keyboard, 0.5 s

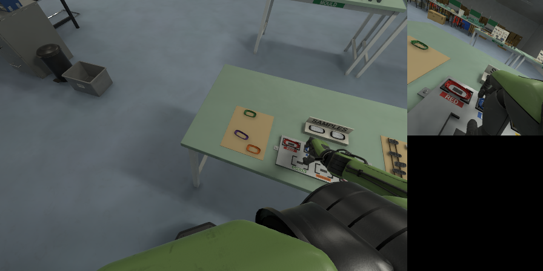R 449 708 360, -10 98 16, 36 -12 93, 30, tips 16 16 107, 16 78 107, 6 44 74, -10 40 66. Base. Camera 747, 0 84 54, 100 0 0

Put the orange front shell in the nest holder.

> a101 f8 w16 e3 l2 x1
